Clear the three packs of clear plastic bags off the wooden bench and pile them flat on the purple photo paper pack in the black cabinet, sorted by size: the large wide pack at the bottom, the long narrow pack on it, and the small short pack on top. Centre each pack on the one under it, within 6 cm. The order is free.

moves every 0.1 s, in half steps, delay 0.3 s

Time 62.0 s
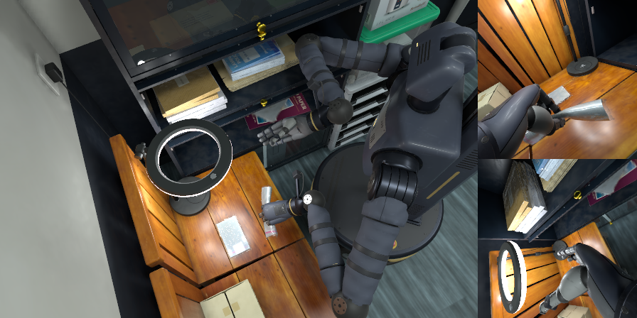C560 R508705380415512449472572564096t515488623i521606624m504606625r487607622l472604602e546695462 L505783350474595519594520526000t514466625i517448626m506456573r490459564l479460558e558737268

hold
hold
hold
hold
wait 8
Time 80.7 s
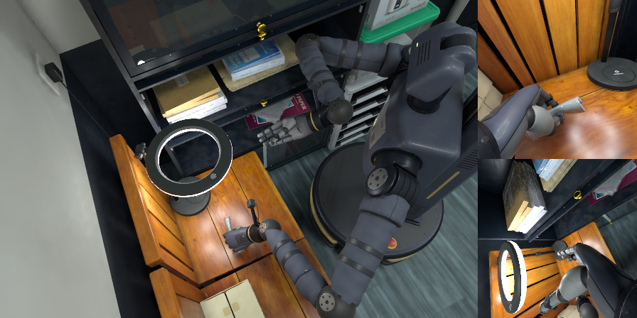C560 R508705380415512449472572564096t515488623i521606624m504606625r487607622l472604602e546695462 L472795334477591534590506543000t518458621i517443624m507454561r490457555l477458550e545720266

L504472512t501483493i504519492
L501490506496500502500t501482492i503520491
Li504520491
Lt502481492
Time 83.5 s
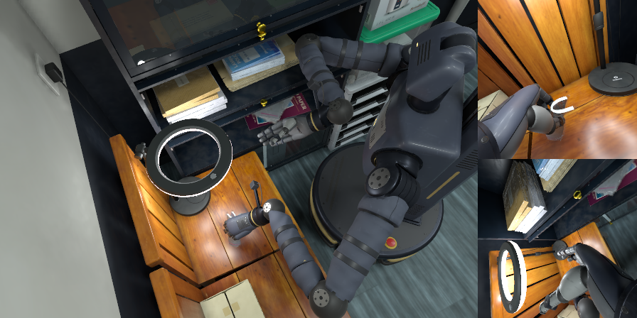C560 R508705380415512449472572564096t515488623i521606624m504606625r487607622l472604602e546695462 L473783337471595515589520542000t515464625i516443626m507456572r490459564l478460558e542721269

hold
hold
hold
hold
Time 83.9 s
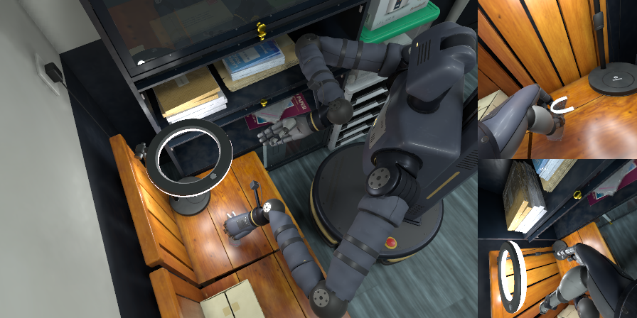C560 R508705380415512449472572564096t515488623i521606624m504606625r487607622l472604602e546695462 L473783337471595515589520542000t515464625i516443626m507456572r490459565l478460558e542721269

hold
hold
hold
hold
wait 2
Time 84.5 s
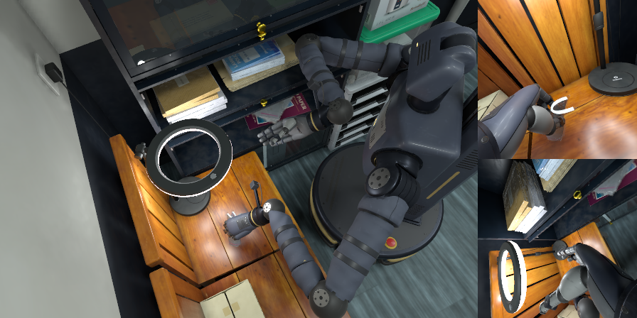C560 R508705380415512449472572564096t515488623i521606624m504606625r487607622l472604602e546695462 L473783337471595515589520542000t515464625i516443626m507456573r490459565l478460558e542721269

hold
hold
hold
hold
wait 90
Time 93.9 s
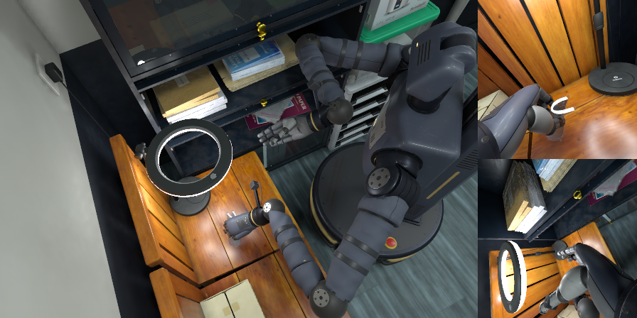C560 R508705380415512449472572564096t515488623i521606624m504606625r487607622l472604602e546695462 L473783337471595515589520542000t515464625i516443626m507456573r490459565l478460558e542721269

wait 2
L506488526497506505500e488506511
L511478554491510509500e477518523
L515468576489514512500e467530536
L517464588488516514500
L518462599487518515500
L521464605487520515500
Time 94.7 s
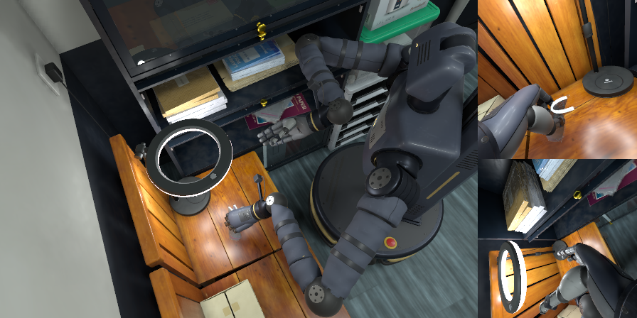C560 R508705380415512449472572564096t515488623i521606624m504606625r487607622l472604602e546695462 L475779347467594512590527535000t515464625i516443626m507456573r490459565l478460558e538725274

L523472607491522516500e460540570
L523480609494524515500e465536571
L523490609495526514500e469534571
L523498609498526513500e474532572
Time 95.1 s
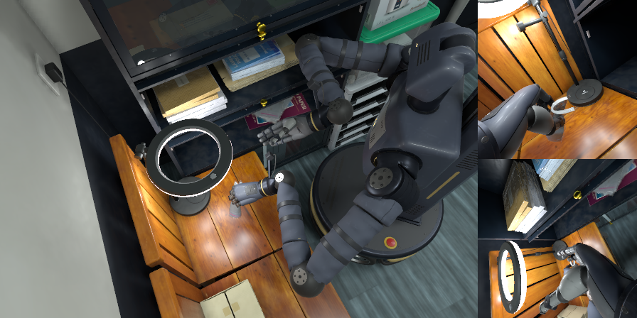C560 R508705380415512449472572564096t515488623i521606624m504606625r487607622l472604602e546695462 L478772365459591509590538521000t515464625i516443626m507456573r490459565l478460558e531732284

L524502608499526512500e479530571
L526502609501526513500e482526571
L524502608501526513500e485522570
L524504608502526511500e488520570
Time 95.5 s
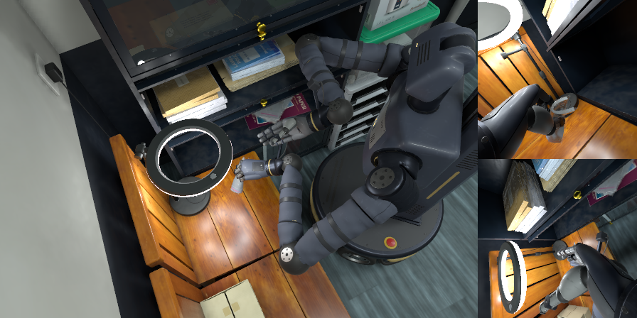C560 R508705380415512449472572564096t515488623i521606624m504606625r487607622l472604602e546695462 L484771392452586516587549501000t515464625i516443626m507456573r490459565l478460558e524741303

L527504607503526510500e490518569
L530502607503526510500e494516571
L535500606503524510500e495512573
L539500604503524507500e498510572
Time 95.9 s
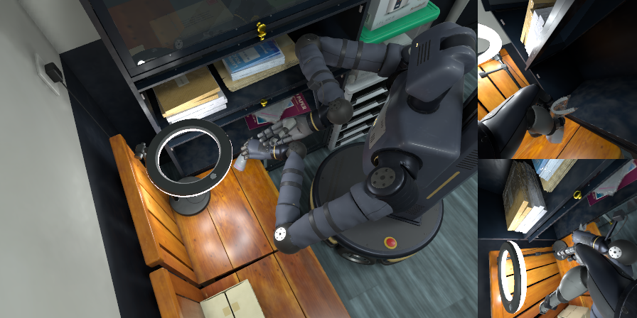C560 R508705380415512449472572564096t515488623i521606624m504606625r487607622l472604602e546695462 L488771412449582525582555487000t515464625i516443626m507456573r490459565l478460558e521745315

L543502602502524504500e502510573
L547504599502522504500e505508572
L551502597502520504500e509506575
L555500595502520501500e513504575
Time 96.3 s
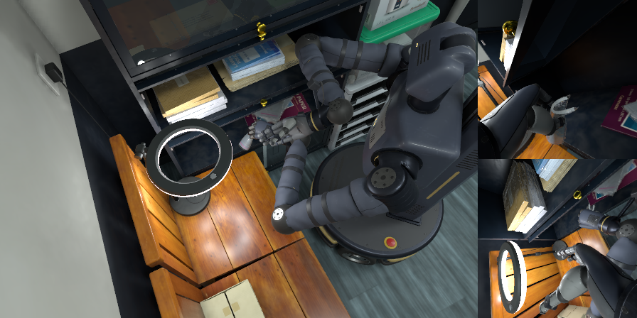C560 R508705380415512449472572564096t515488623i521606624m504606625r487607622l472604602e546695462 L496771435450579536576560474000t515464625i516443626m507456573r490459565l478460558e521748330

L558500595500520500500e516502575
L559500593500520500500e519500574
L555508588500518497500e520500568
L551518577499516494500e523502561
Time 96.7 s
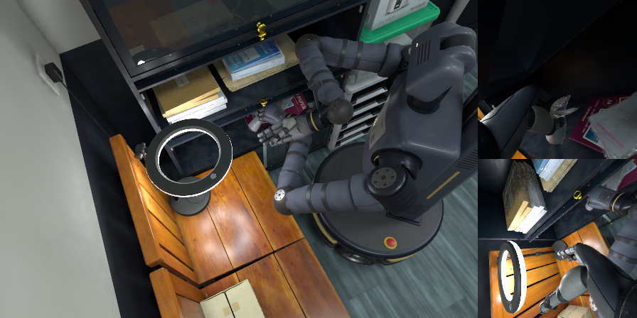C560 R508705380415512449472572564096t515488623i521606624m504606625r487607622l472604602e546695462 L510772459455578544569561462000t515464625i516443626m507456573r490459565l478460558e524749351

L541526560500514493500e522504542
L529530545501512488500e518504527
L517528532501512481500
L508524523500510476500
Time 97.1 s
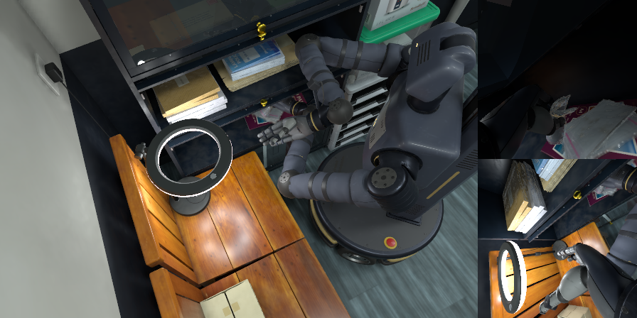C560 R508705380415512449472572564096t515488623i521606624m504606625r487607622l472604602e546695462 L521776476463579549566559454000t515464625i516443626m507456573r490459565l478460558e529750364

L503522520499510470500
L502524518498510469500
L501524516499508470500
L501524513499506470500
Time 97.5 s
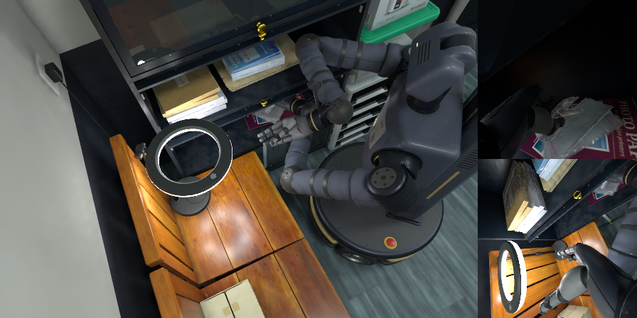C560 R508705380415512449472572564096t515488623i521606624m504606625r487607622l472604602e546695462 L524781481478583550570550449000t514464625i516443626m507456573r490459565l478460558e530750366

L499524512499506467500e493488507
L498524510496504468500
L496524509495504469500
L495524507496504470500
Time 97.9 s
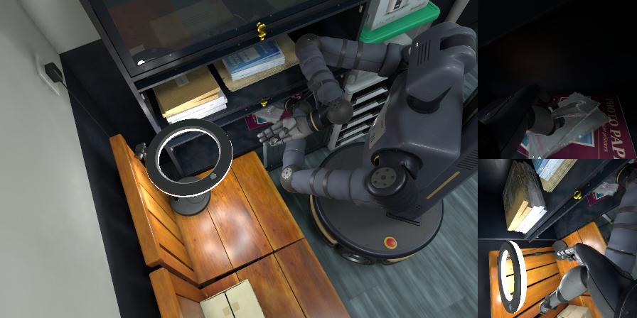C560 R508705380415512449472572564096t515488623i521606624m504606625r487607622l472604602e546695462 L525787485500587550577532444000t514464625i516443626m507456573r490459565l478460558e530749367

L495520504498502474500
L496516502498500482500
L498508503500500490500
hold
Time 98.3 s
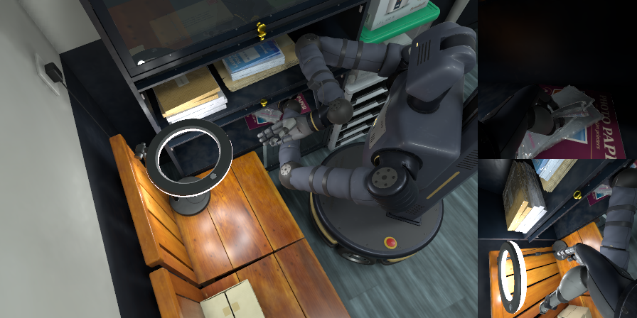C560 R508705380415512449472572564096t515488623i521606624m504606625r487607622l472604602e546695462 L525792486523585547580511441000t514464625i516443626m507456573r490459564l478460558e529746369

L500502500l500500501
hold
hold
hold
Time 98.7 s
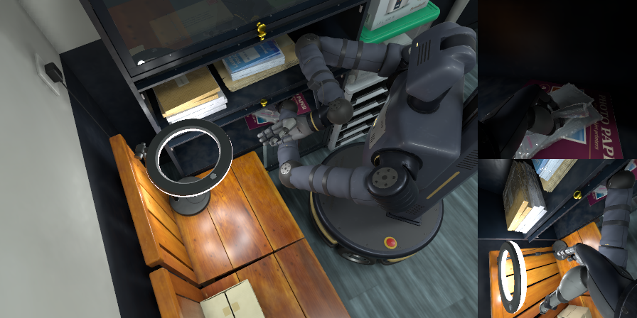C560 R508705380415512449472572564096t515488623i521606624m504606625r487607622l472604602e546695462 L525793487527584547581507441000t515464625i516443626m507456573r490459564l478460558e529746369

hold
hold
hold
hold
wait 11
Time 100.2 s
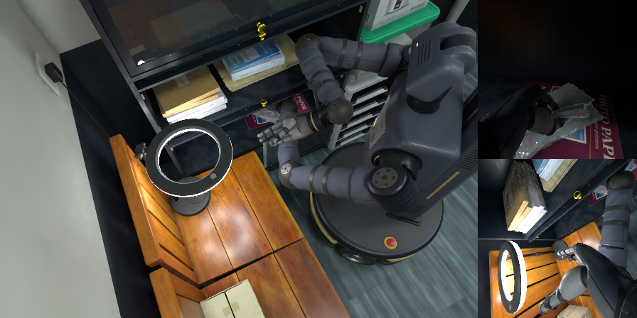C560 R508705380415512449472572564096t515488623i521606624m504606625r487607622l472604602e546695462 L525793487526584546581507441000t515464625i516443626m507456573r490459564l478460559e529746369

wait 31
Li500502500
Lt500509502i499491502
Lt500530502i499469502m500500501r500501501
Lt500543499i498457498m500500502l501501501
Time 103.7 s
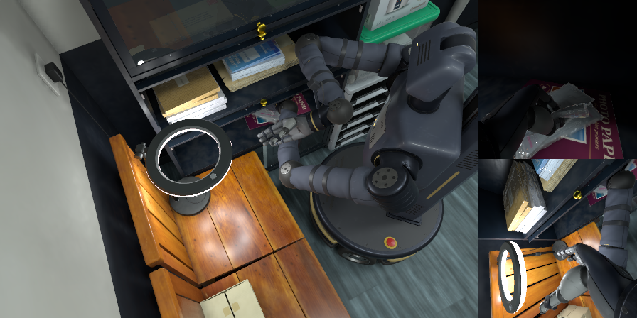C560 R508705380415512449472572564096t515488623i521606624m504606625r487607622l472604602e546695462 L525793487526584546581507441000t515464625i516443626m507456573r490459564l478460559e529746369

Lt501539496i500461495r500500502
Li501476494r500500501
Lt500508498i501493498
Lt500501500
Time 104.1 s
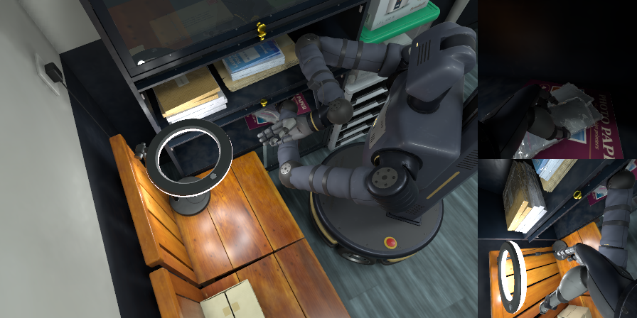C560 R508705380415512449472572564096t515488623i521606624m504606625r487607622l472604602e546695462 L525793487527584547581507441050t515498626i514408627m507456574r490460565l479461559e529746369

Li500502501
hold
hold
L500496500
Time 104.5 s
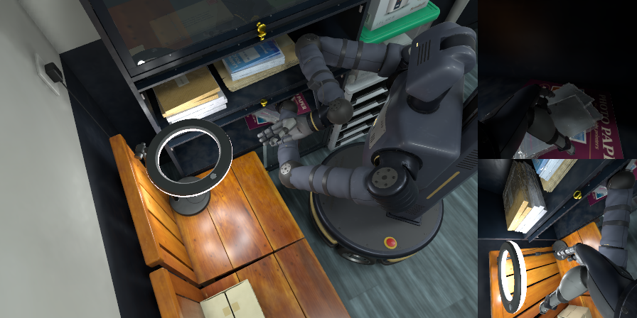C560 R508705380415512449472572564096t515488623i521606624m504606625r487607622l472604602e546695462 L525793487527584547581507441071t515511623i515395624m507456575r490460566l479461560e529746369

L500494500
L500492500
L500490500
L500488500
L501488498
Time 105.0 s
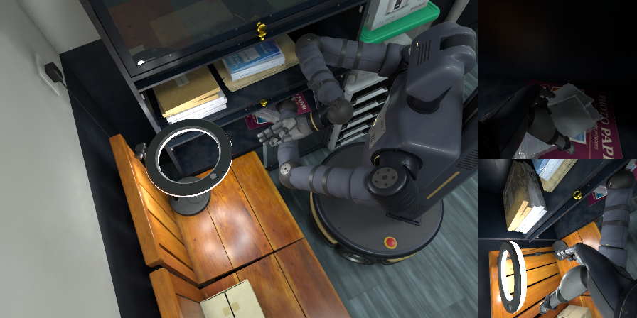C560 R508705380415512449472572564096t515488623i521606624m504606625r487607622l472604602e546695462 L525792487527584547581507441071t515511623i515395624m507456575r490460566l479461560e529746369

L502490494504500505500
L503488485506500512500e493506478
L504486473510498517500
L507480463515498520500
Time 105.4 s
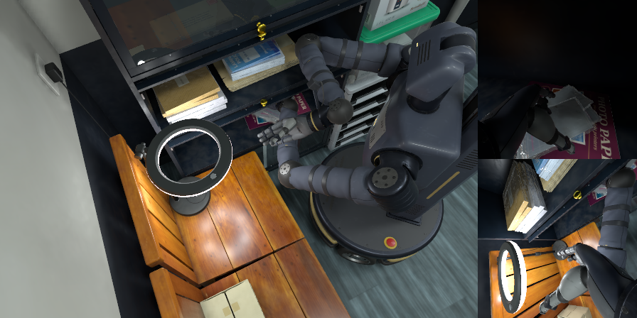C560 R508705380415512449472572564096t515488623i521606624m504606625r487607622l472604602e546695462 L525790486525584548580509441071t515511623i515395624m507456575r490460566l479461560e528746368

L509480435515494518500
L512480410511488515500e503540409
R500500500 L513482394506482509500e505534406
L514486390500480503500e509526408
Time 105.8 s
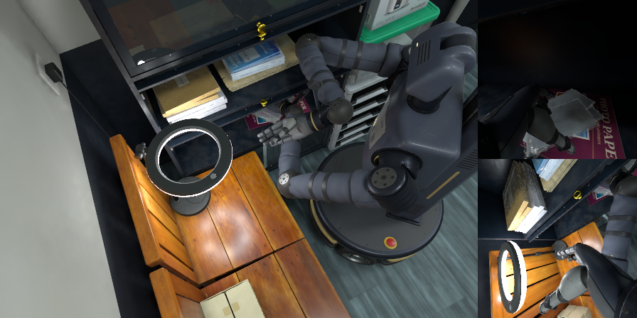C560 R508705380415512449472572564096t515488623i521606624m504606625r487607622l472604602e546695462 L526786478513582555580524445071t515511623i515395624m507456575r490460566l479461560e528751357

L512490389500480500500e513522409
L513492392500482500500e515516410
L513492394498482499500e516512416
L512492400498482499500e518508422
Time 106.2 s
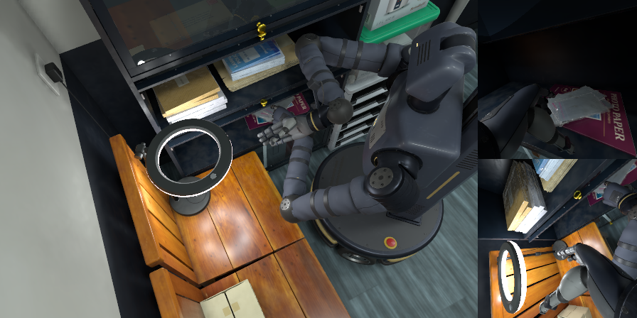C560 R508705380415512449472572564096t515488623i521606624m504606625r487607622l472604602e546695462 L528783458503581558584529455071t515511623i515395624m507456575r490460566l479461560e528756342

L508494415500484500500e518504432
L507494434500488500500
L505498462
hold
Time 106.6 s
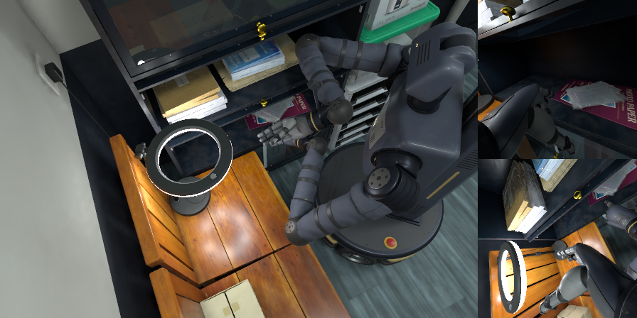C560 R508705380415512449472572564096t515488623i521606624m504606625r487607622l472604602e546695462 L530780434494581559590530468071t515511623i515395624m507456575r490460566l479461560e532759320

hold
hold
hold
hold
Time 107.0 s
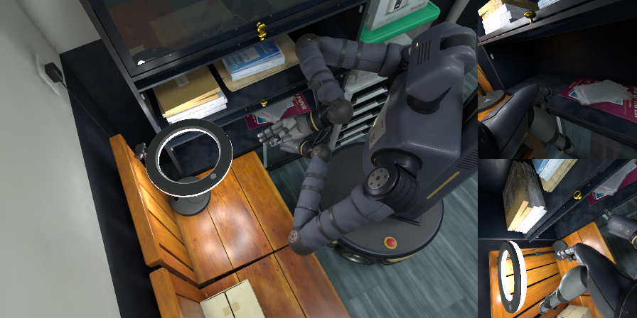C560 R508705380415512449472572564096t515488623i521606624m504606625r487607622l472604602e546695462 L530780429493581558591529470071t515511623i515395624m507456575r490460566l479461560e534759316

hold
hold
hold
hold
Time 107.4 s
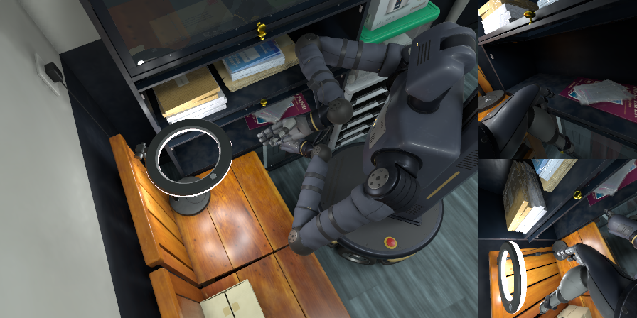C560 R508705380415512449472572564096t515488623i521606624m504606625r487607622l472604602e546695462 L530780429493581558591529470071t515511623i515395624m507456575r490460566l479461560e534759316

hold
hold
hold
hold
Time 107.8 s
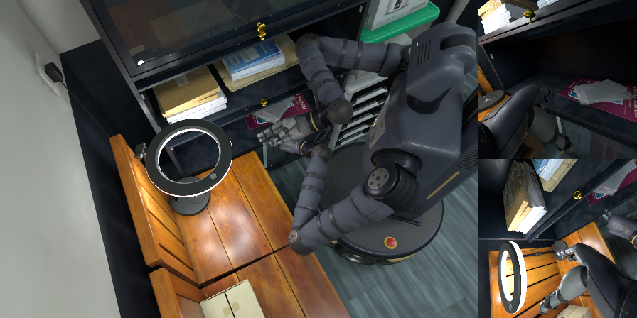C560 R508705380415512449472572564096t515488623i521606624m504606625r487607622l472604602e546695462 L530780429493581558591529470071t515511623i515395624m507456575r490460566l479461560e534759316

done
